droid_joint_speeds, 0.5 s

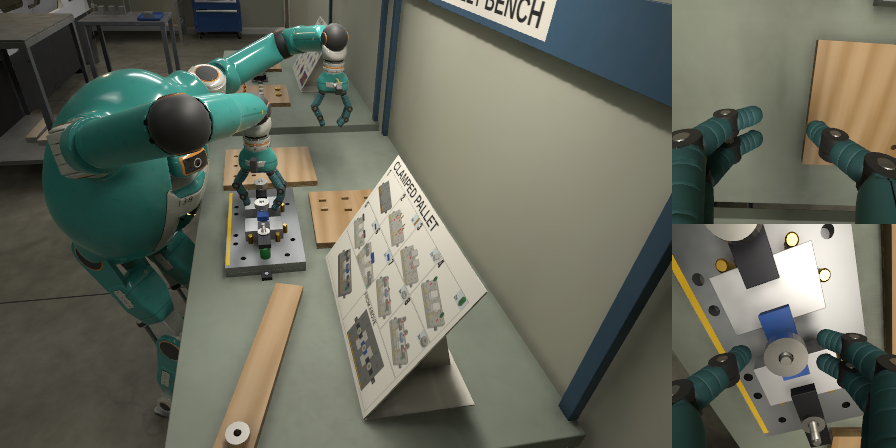R joints 130 48 -90 123 106 -74 88, 349 -22 91, 0 0 -100, 98 19 0, 54, tips 0 -36 146, 12 35 147, -12 35 147. L joints 92 96 -48 113 -71 102 -109, 418 345 176, -1 0 -100, -90 -44 1, 36, tips 0 28 146, 12 -26 146, -12 -26 147. Torso joints 415. Base. Camera 769 -869 663, -21 80 -56, 96 28 3

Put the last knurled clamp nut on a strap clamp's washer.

[0.02, 0.46, 0.04, 0.06, 0.13, -0.16, -0.32, 0.56, 0.000, 0.000, 0.000, 0.000, 0.000, 0.000, 0.000, 0.000, 0.000, 0.00, 0.00, 0.00, 0.00, 0.00, 0.00, 0.00, 0.71, 0.000, 0.000, 0.000, 0.000, 0.000, 0.000, 0.000, 0.000, 0.000, -0.001, 0.000, 0.000, 0.000]
